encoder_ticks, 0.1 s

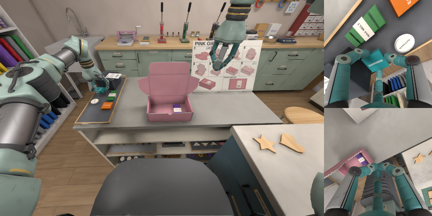R joints 129 30 -112 73 -101 123 -36, 538 -227 1105, 0 0 -100, -85 -53 0, 0, tips 0 -8 146, 6 3 147, -6 3 147. L joints 97 30 -95 34 -124 115 139, 654 381 904, 0 0 -100, -99 12 0, 43, tips 0 24 143, 29 -13 145, -29 -13 145. Torso joints 261. Base. Head 0 45. Camera 108 0 1298, 70 0 -71, 0 -100 0
3514,2395,776,2882,896,3446,1643,0,0,-8,146,6,3,147,-6,3,147,3148,2387,972,2438,639,3356,3633,43,0,24,143,29,-13,145,-29,-13,145,261,0,0,2048,2048,2560

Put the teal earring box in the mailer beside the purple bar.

3514,2395,776,2882,896,3446,1643,0,0,-5,145,2,0,144,-1,0,144,3188,2404,956,2474,634,3398,3629,28,0,19,141,-4,-7,131,3,-7,131,261,0,0,2048,2047,2560
